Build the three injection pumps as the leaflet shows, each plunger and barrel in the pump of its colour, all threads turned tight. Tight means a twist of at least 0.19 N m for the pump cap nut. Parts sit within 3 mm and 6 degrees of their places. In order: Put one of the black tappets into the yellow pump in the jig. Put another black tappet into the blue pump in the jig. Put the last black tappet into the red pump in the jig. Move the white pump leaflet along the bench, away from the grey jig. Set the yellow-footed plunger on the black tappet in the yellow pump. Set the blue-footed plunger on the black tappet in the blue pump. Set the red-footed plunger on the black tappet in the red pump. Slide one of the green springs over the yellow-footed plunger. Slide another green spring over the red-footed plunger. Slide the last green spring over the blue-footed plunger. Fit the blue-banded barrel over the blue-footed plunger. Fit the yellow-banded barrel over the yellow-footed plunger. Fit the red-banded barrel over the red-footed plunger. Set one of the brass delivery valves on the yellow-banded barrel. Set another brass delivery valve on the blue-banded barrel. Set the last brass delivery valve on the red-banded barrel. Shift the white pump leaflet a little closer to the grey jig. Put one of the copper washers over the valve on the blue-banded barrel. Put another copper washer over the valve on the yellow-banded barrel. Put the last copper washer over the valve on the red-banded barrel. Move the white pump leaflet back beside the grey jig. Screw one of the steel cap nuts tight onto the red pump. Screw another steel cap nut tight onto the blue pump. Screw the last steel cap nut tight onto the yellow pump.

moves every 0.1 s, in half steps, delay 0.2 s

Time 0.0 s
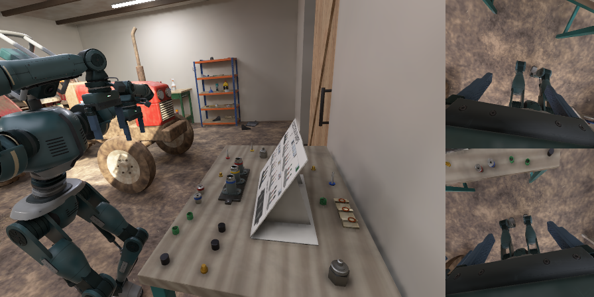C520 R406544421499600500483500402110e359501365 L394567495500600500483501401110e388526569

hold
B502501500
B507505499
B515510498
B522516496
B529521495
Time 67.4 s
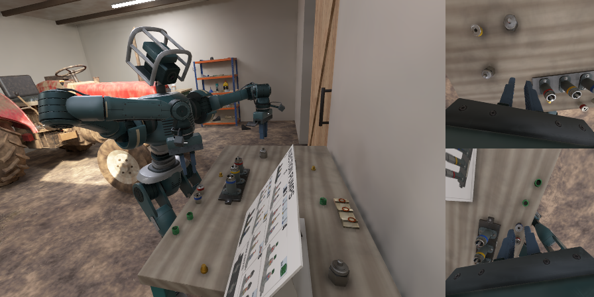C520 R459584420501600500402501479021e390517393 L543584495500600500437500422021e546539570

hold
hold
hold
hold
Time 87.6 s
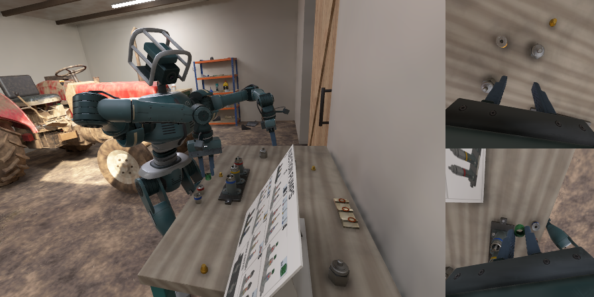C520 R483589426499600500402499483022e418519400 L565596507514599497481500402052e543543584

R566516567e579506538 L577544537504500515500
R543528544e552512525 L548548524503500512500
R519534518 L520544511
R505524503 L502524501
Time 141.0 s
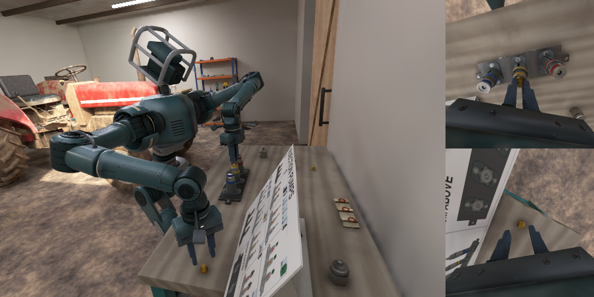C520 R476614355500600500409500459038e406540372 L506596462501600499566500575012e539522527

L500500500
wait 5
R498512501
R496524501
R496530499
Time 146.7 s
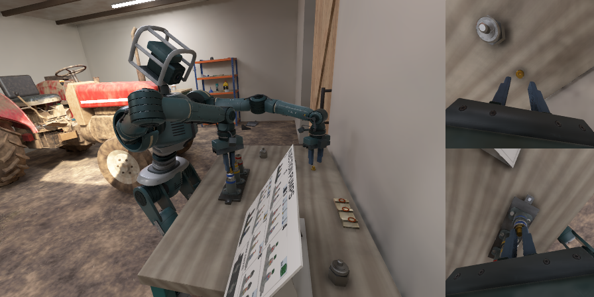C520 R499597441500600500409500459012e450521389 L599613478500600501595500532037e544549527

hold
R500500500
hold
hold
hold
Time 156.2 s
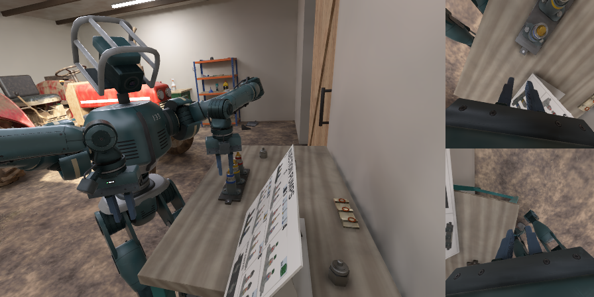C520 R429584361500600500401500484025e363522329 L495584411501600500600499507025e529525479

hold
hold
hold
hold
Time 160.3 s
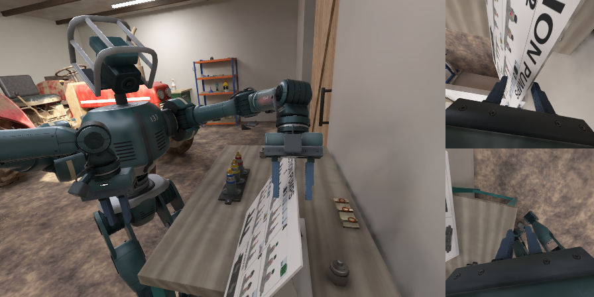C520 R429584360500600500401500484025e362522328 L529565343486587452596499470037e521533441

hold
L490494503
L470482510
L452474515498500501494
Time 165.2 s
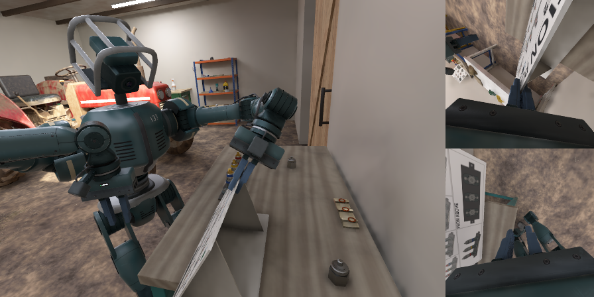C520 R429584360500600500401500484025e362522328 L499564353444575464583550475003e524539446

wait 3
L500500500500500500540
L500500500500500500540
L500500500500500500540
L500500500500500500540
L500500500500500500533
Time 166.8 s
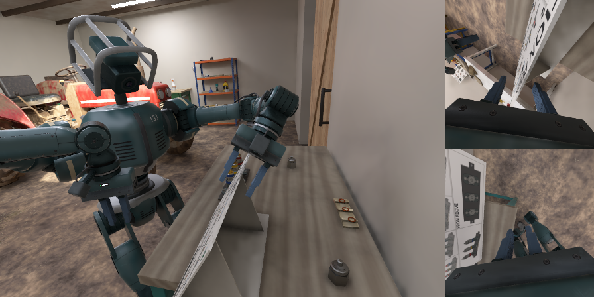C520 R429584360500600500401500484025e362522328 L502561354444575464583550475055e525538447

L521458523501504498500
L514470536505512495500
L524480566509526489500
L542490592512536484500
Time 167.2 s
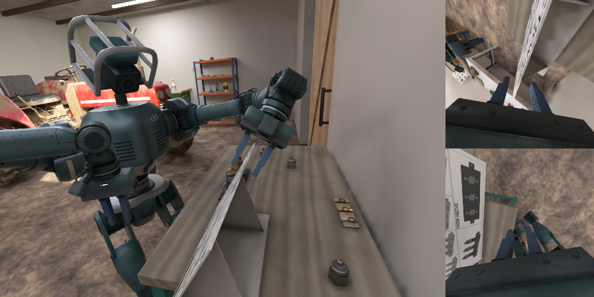C520 R429584360500600500401500484025e362522328 L507552362444577470582549471038e525534449

L559496602513542480500
L571504599513544478500
L581510590511544478500e501478518
L588516579511542478500e495466514
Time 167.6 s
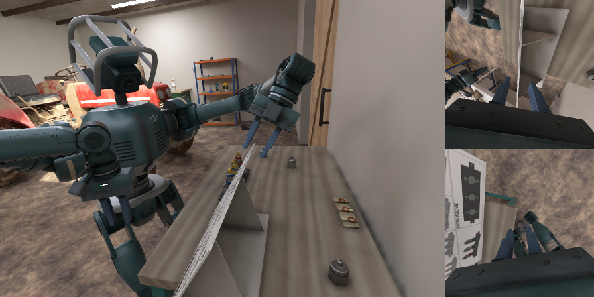C520 R429584360500600500401500484025e362522328 L520552383450586493577540450038e526531454

L595522574510544476500e489452511
L599528566508544477500e485454506
L603532557504542476500e490472501
L606538548502544477500e495494495
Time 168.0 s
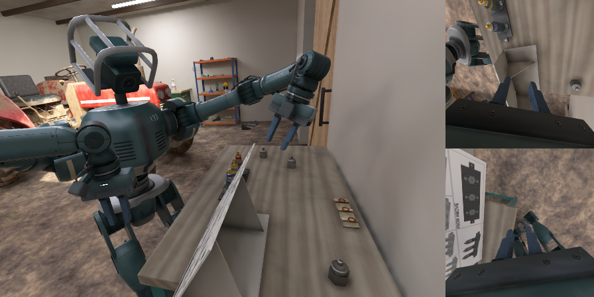C520 R429584360500600500401500484025e362522328 L540556398466593512564532430038e524522457

L606544537501544475500
L607552527501544475500
L604560515499544475500
L599568504496544476500
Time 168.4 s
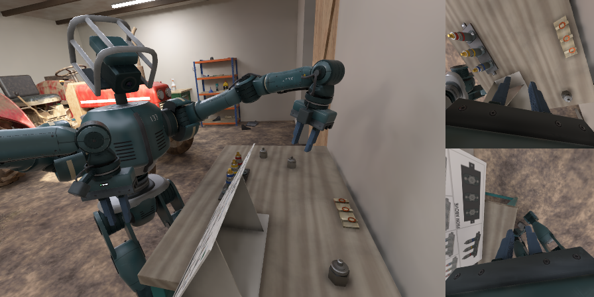C520 R429584360500600500401500484025e362522328 L563566406487597520543523413038e524523455

L593574491493544475500
L585580477491544475500
L572588461491544475500
L559592451490542478500
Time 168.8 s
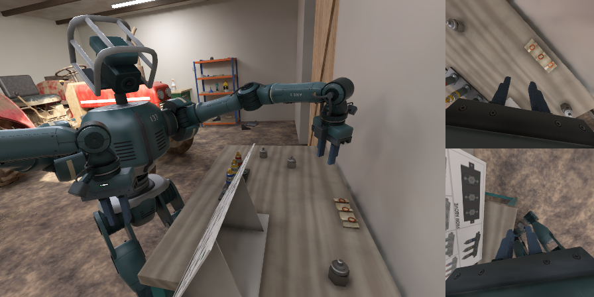C520 R429584360500600500401500484025e362522328 L582581404510598516517514402038e525531451

L544594440488544478500
L528594430484544480500
L512590424483542482500
L504580431486536485500
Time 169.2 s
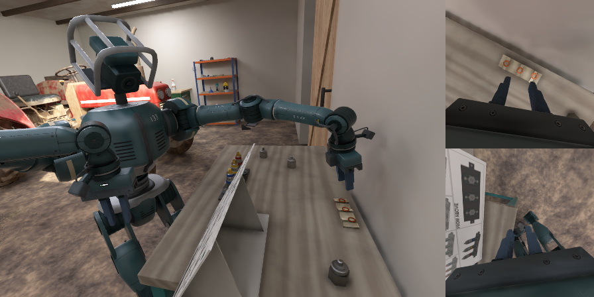C520 R429584360500600500401500484025e362522328 L590601392527596502487505401038e525541447

L496564449489526489500
L496544470492514494500
L497520488
hold
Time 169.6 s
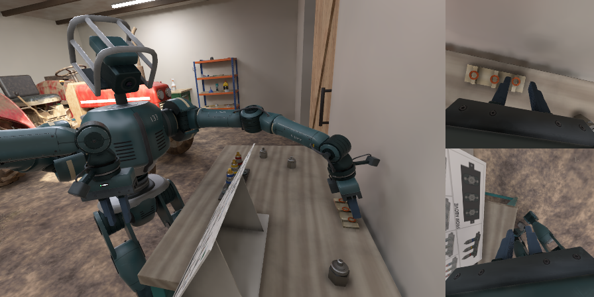C520 R429584360500600500401500484025e362522328 L590613383533594491472501404038e525549446

L499500498
hold
hold
L502508506
L505516511
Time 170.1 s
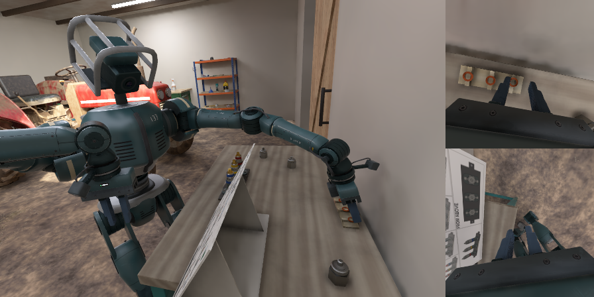C520 R429584360500600500401500484025e362522328 L590613383533594491472500404038e525549445

L506520513
L505520509500502500500
L502520508
L502518506
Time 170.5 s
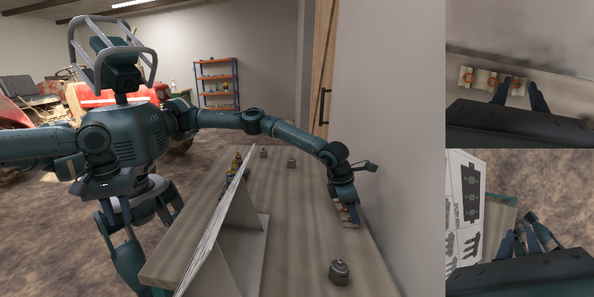C520 R429584360500600500401500484025e362522328 L591617385533594490471500404038e526551447

hold
hold
L499500498500500500479
hold
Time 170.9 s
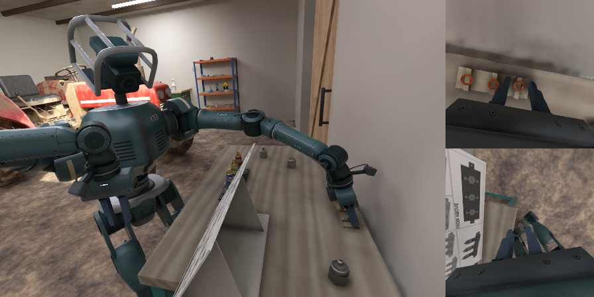C520 R429584360500600500401500484025e362522328 L591619386533594490471500404038e526552447

hold
hold
hold
hold
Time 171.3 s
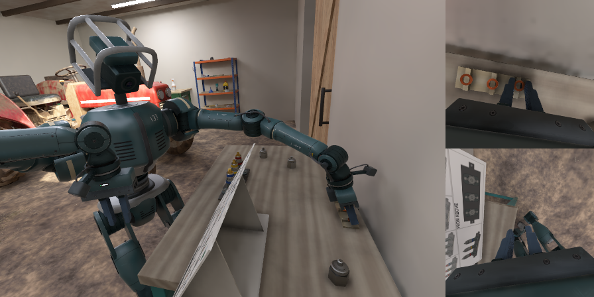C520 R429584360500600500401500484025e362522328 L591619385533594490471500404021e526552447

L501496502
L504482505500498500500
L506464515500494500500
L509448539498486501500
L508438566500478500500
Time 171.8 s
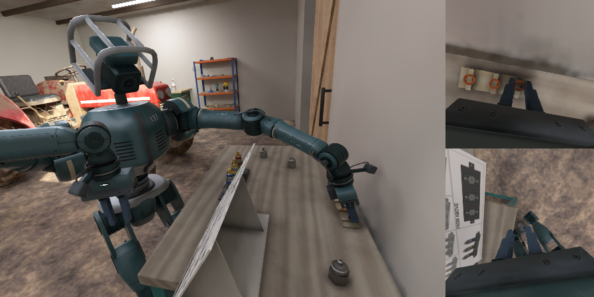C520 R429584360500600500401500484025e362522328 L592615387533594491473500404021e526550449

L494436583501474502500
L476440585501474502500
L459448586501474502500
L446452583501474502500
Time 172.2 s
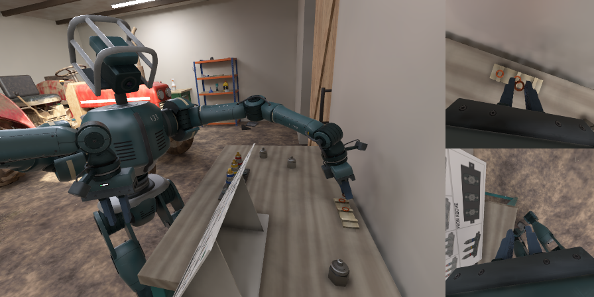C520 R429584360500600500401500484025e362522328 L591602403534594497490500400021e531538467

L435460580501472502500
L426464576501472502500e490472586
L421470574501472502500
L415474569501472502500
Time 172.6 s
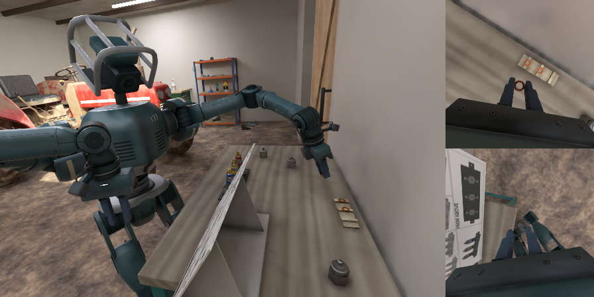C520 R429584360500600500401500484025e362522328 L578593420534594503510500401021e530531488

L412478566501472502500
L409480560502474501500
L404484558502474501500
L402486552501472502500e485502544
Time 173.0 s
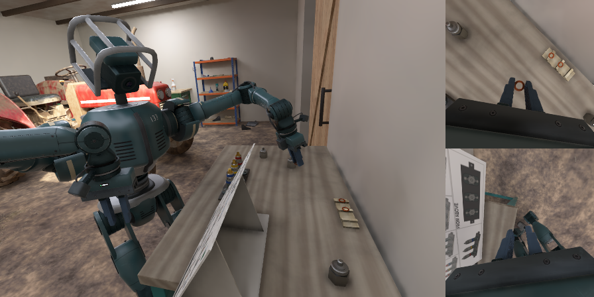C520 R429584360500600500401500484025e362522328 L559588434533594510530499405021e527531503

L399490548501472502500e487502535
L398492543502472501500e490498525
L394496535502472501500
L391498528501472502500
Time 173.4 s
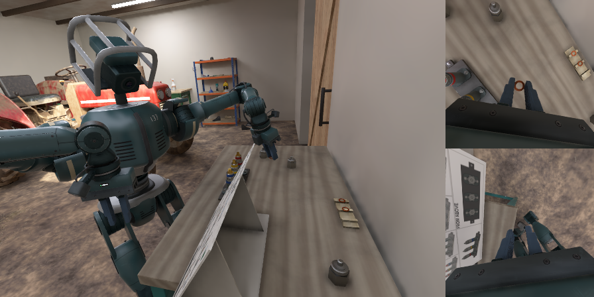C520 R429584360500600500401500484025e362522328 L535585445530594517551499414021e524532511

L388502516501472502500
L391506503503472503500
L399512480503474503500e515454417
L411518464501474502500e512450401
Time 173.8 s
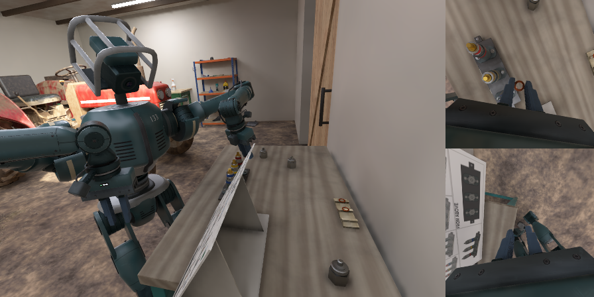C520 R429584360500600500401500484025e362522328 L514586448527594522565499424021e525528507

L439524465501482502500e507466413
L470528475501490502500
L491520488
hold
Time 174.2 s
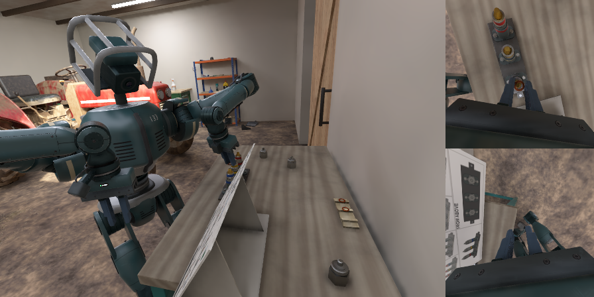C520 R429584360500600500401500484025e362522328 L501591441523594526575500434021e527521490

hold
hold
L500502500
L501506502
L500508506
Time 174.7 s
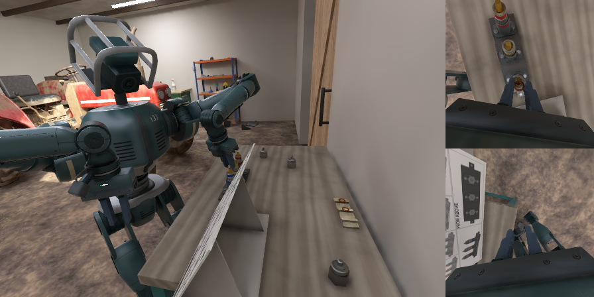C520 R429584360500600500401500484025e362522328 L501591441523594526575500434021e527522489

L502510506
L501512504
L501512502
L500510500
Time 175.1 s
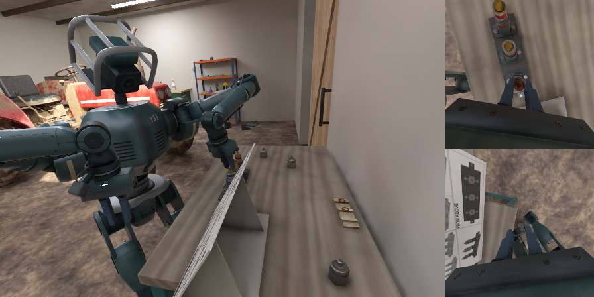C520 R429584360500600500401500484025e362522328 L501594442523594526575500434021e528523490

L500510500
L498512501
L498512501
hold
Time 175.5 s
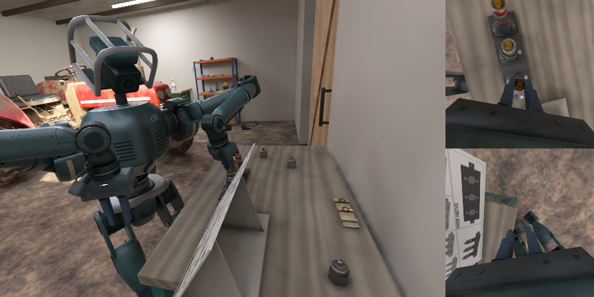C520 R429584360500600500401500484025e362522328 L501596442523594526575500434021e528524489

L500502500
L500502500499500502500
hold
hold
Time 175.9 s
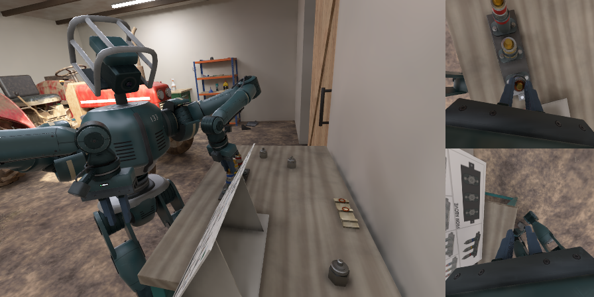C520 R429584360500600500401500484025e362522328 L501597442523594525575500434021e528524489

L500502500502500499513
hold
L502502499500500500500
hold
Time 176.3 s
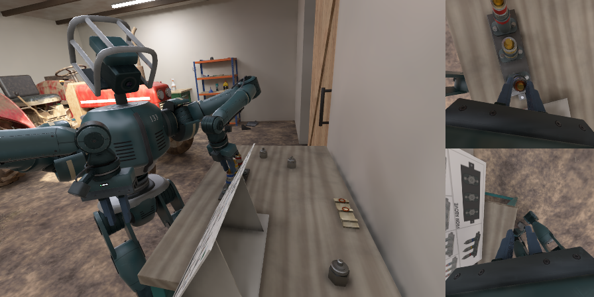C520 R429584360500600500401500484025e362522328 L501597442523594526575500434034e528524489

L500498500500500500504
L500482500
L502462499500502500500
L512438492498510501500
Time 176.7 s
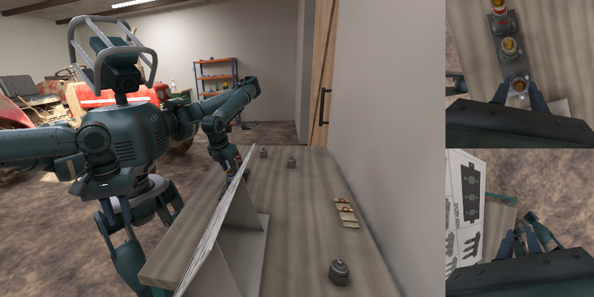C520 R429584360500600500401500484025e362522328 L501594442523594526575500433038e528524489

L525422485498518501500e485474529
L545420475500522500500e488478526
L563426466500524500500e491484519
L578440460501526502500
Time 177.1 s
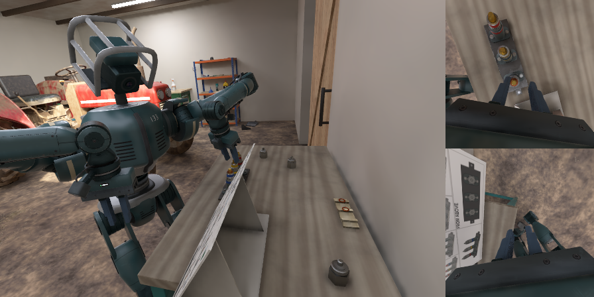C520 R429584360500600500401500484025e362522328 L506580439525594522567500425038e525520495

L585452456498526501500
L589466455498524501500
L593474452500526500500
L594480449500526500500e504498478
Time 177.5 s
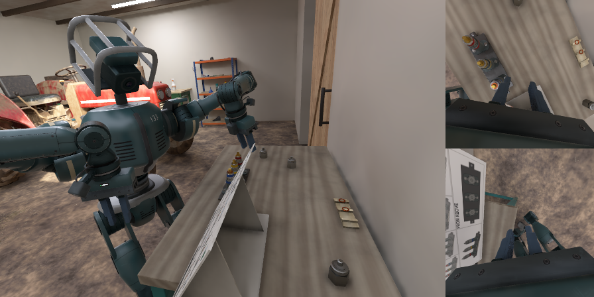C520 R429584360500600500401500484025e362522328 L526568429527595516550500414038e525520495

L594488449498526501500e503498474
L596496451498526501500e506502469
L596506451500526500500e506506463
L596512449499526498500
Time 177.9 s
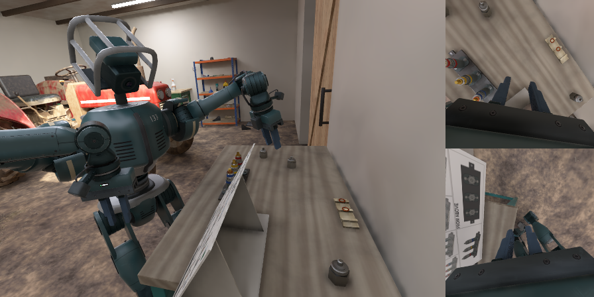C520 R429584360500600500401500484025e362522328 L544566420528595511535501406038e526520490

L594520449499526498500
L593528452498526501500
L591538452498526501500
L587548453500526500500
